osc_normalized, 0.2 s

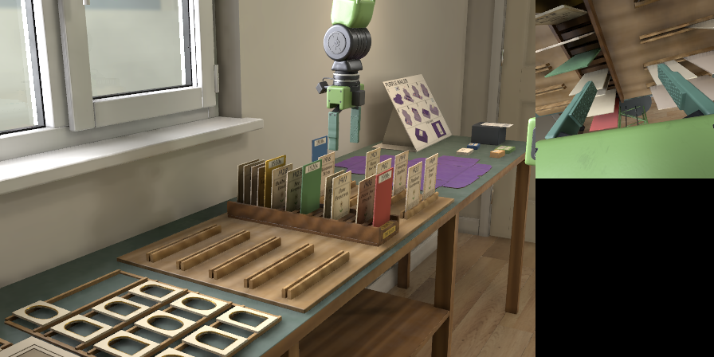R 710 61 204, 2 0 -100, 22 -98 0, 104. Camera -266 1244 489, 71 -66 -24, -69 -73 -2

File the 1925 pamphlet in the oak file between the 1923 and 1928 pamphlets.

[-0.190, -0.220, -0.045, 0.000, 0.000, 0.000, -1.00]
